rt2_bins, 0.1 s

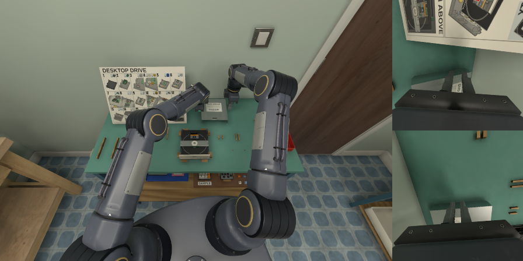R 619 -372 57, 0 0 -100, -96 27 0, 12. L 667 -203 68, 51 -14 -85, 82 -22 53, 20. Base. Head -15 54. Camera 44 -21 723, 56 -15 -82, -26 -97 0

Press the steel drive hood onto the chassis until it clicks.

0 128 128 122 128 128 129 140 128 128 122 128 128 128 209 128 128 128 128 128
